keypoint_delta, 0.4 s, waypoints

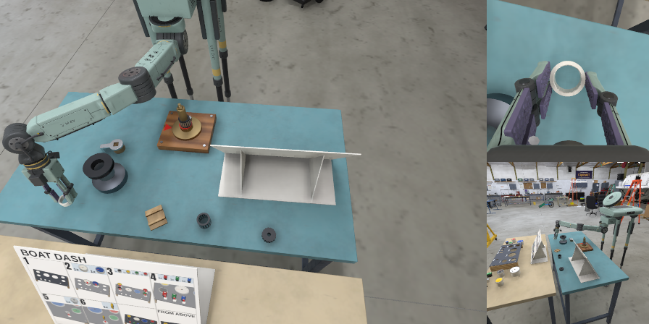R -640 795 364, 2 95 -30, -100 0 -8, 41. Base. Camera 858, -2 85 53, 100 3 0

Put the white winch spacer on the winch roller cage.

R595384529495501501506501502 B500500500
